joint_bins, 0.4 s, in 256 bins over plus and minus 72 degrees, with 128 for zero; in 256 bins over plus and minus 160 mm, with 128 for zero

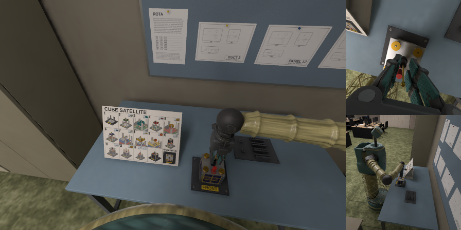R joints 90 41 84 132 86 86 82, 513 -54 174, 0 0 -100, 17 -99 0, 21. Torso joints 717. Base. Camera 130 24 750, 70 22 -68, 30 -95 0

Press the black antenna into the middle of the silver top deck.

138 128 138 128 145 135 127 139 126 128 128 128
